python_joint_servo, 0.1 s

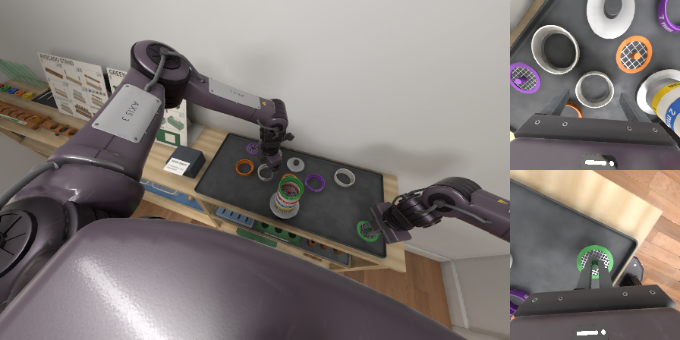R joints 93 65 -121 111 -62 -9 14, 395 -306 54, 1 0 -100, -87 -49 -1, 12. L joints 96 19 -125 83 -58 9 110, 515 111 60, 0 0 -100, -71 -71 0, 95. Torso joints 773. Base. Camera 122 22 670, 50 19 -84, 35 -94 0
right.servo_j([1.618, 1.133, -2.109, 1.940, -1.089, -0.163, 0.246])
right.gripper.move(0.012)
left.servo_j([1.674, 0.331, -2.183, 1.453, -1.004, 0.159, 1.924])
left.gripper.move(0.095)
torso.move(0.773)
base.move(0.000, 0.000, 0.000)

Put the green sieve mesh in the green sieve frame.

right.servo_j([1.670, 1.101, -2.053, 2.012, -1.191, -0.130, 0.359])
right.gripper.move(0.008)
left.servo_j([1.673, 0.331, -2.183, 1.452, -1.003, 0.160, 1.922])
